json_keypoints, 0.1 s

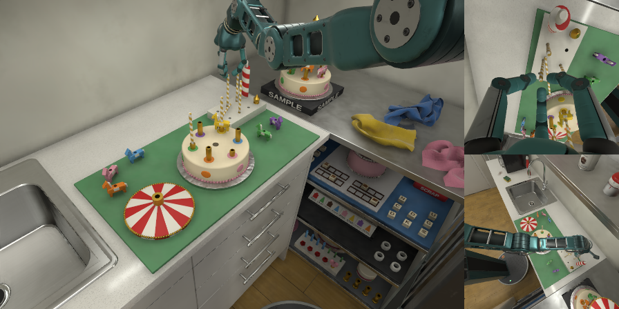R 670 -278 180, 6 -1 -100, -97 24 -6, 22, tips 0 -20 153, 16 10 152, -17 10 152. Base. Camera -6 408 654, 51 -55 -66, -71 -70 2
{"arm": {"points": [663.1, -276.1, 299.7, 690.6, -283.0, 181.2, 649.9, -272.8, 178.7], "thumb": [0.0, -19.5, 152.6], "index": [16.5, 9.5, 152.3], "middle": [-16.8, 9.7, 152.5]}, "base": [0.0, 0.0, 0.000]}

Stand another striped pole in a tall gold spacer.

{"arm": {"points": [663.9, -276.3, 281.6, 690.0, -282.8, 163.1, 652.7, -273.4, 160.6], "thumb": [0.0, -16.5, 152.6], "index": [14.5, 8.5, 152.3], "middle": [-14.8, 8.7, 152.5]}, "base": [0.1, 0.0, 0.000]}
